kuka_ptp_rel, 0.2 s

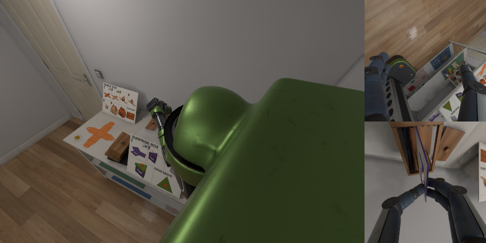R joints 44 30 72 -42 -85 -56, 503 -749 1086, 37 -48 -80, 89 43 15, 0, tips 0 -6 143, 12 6 145, -12 6 145. L joints 72 20 72 70 -110 87, 370 591 1026, 38 -33 -86, 70 -51 50, 126, tips 0 75 145, 12 -74 147, -12 -74 147. Torso joints 808. Base. Head -67 46. Camera 66 -74 1816, 28 -64 -72, -92 -40 0

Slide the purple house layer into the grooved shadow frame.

R: PTP_REL {A1 0.17, A2 0.71, A3 -1.26, A4 0.41, A5 -0.25, A6 -0.36}
